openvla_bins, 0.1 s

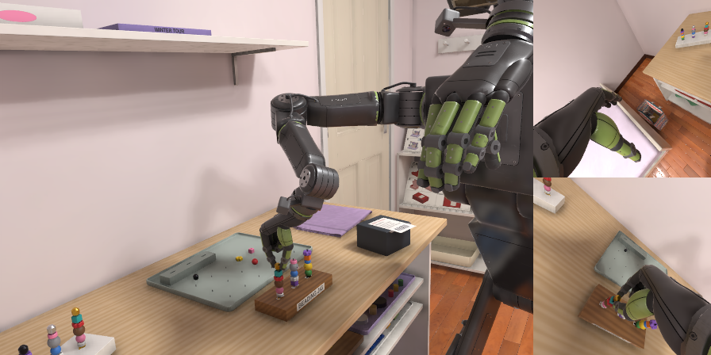R 26 192 938, 6 97 22, -79 -8 60, 2, tips 16 34 125, 16 58 126, 7 45 72, -10 41 64, -21 41 57. L 220 -11 467, 7 97 22, 84 -18 51, 96, tips 15 12 123, 21 -106 124, 4 -106 125, -13 -107 122, -28 -104 102. Base. Camera 511, -7 -97 -22

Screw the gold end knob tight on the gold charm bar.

128 128 128 128 128 128 19 128 126 128 128 131 128 128 128 128 128 128 128 128 128 128 128 128 128 128 128 128 255 128 128 128 128 128 128 128 128 128 128 128 128 128 128 128 128 128 128
